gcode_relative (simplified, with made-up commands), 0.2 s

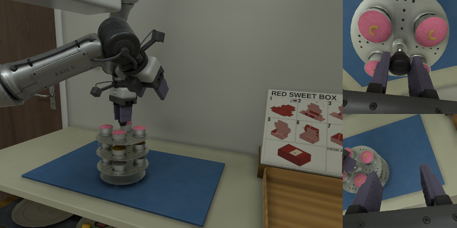R 278 73 344, -10 74 -66, 99 14 0, 58. L 97 137 230, 0 0 -100, -97 26 0, 30. Base. Camera 676 -398 426, -56 80 -23, 81 58 4

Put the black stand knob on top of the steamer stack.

T2 G91 G1 X-0.7 Y-0.9 Z-4.2 A0.0 B0.0 C0.0 S27.1
